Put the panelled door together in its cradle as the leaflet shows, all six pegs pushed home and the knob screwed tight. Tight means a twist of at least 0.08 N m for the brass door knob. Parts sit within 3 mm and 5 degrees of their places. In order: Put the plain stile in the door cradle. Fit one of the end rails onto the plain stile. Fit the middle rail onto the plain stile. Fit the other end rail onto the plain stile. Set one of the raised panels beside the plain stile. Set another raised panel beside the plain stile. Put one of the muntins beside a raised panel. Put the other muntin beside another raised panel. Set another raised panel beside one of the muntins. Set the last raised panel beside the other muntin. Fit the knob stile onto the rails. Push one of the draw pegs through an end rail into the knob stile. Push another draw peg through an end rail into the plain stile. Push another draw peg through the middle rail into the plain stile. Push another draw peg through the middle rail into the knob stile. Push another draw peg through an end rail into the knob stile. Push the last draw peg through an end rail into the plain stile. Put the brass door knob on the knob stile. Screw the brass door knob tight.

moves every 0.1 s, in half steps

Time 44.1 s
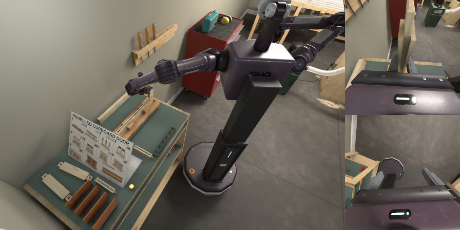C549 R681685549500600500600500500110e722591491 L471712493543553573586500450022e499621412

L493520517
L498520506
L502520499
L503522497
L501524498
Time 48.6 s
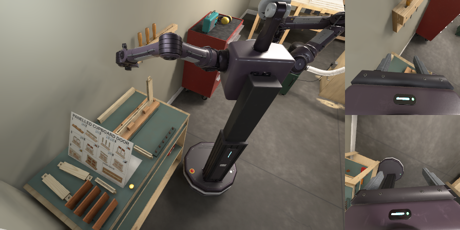C549 R681685549500600500600500500110e722591491 L440680508508570571600494495062e502597422

L461500537
L483498518
L497496505
hold
hold
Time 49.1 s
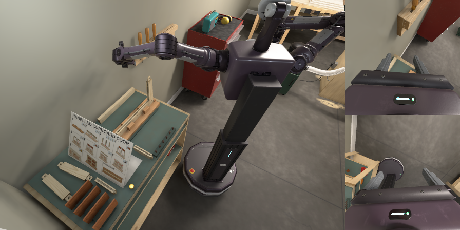C549 R682685549500600500600500500110e722591490 L436680512507570571600494495062e497599427

hold
hold
L501498498
B497502503
B489509512
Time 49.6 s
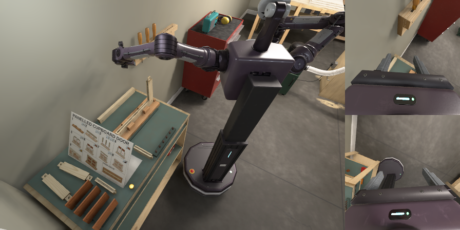C549 R680686549500600500600500501110e722591490 L435680511507570571600494496062e497600426

B477518525
B466526536
B458531544
B453533548
B454533548
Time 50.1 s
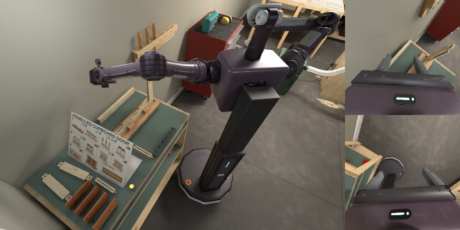C549 R647685535500600500599500516110e701591485 L410681459496570572599494512062e487600390

B459530544
B467524536
B477517525
B489508512
B494506508
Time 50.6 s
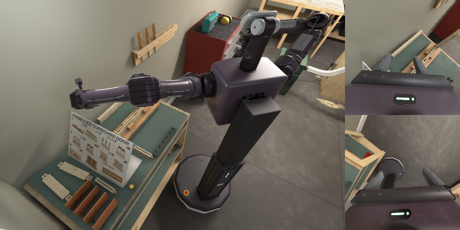C549 R629685524500600500597500526110e683591480 L401680425489570571598494521062e483599360

B491513514
B482525527
L490506483501498498500 B473535538
B466542545
L491504479 B463545549
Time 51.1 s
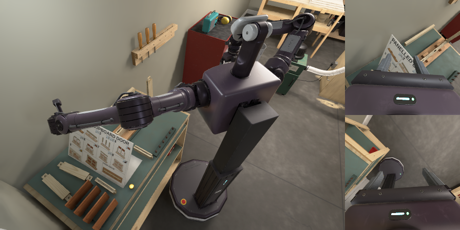C549 R599685511500600500592500539110e664591474 L386681383479570568594494535062e477600333

B465543548
B469538543
B475531534
B483521524
B493509511
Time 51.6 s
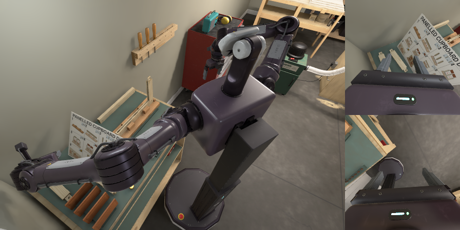C549 R573685493500600500586500550110e638591464 L379680338470570565588494547062e476599297

hold
hold
hold
hold
hold
